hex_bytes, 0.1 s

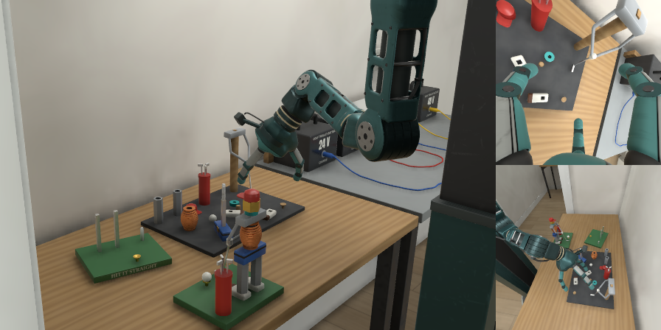R 57 481 1343, -16 79 59, 75 -29 59, 138, tips 0 -77 153, 67 39 153, -67 39 153. Camera 606, 1 34 94, 100 -2 0

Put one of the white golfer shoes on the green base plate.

7D37C67D58147B78852E78008228047D77ED8038297ED803
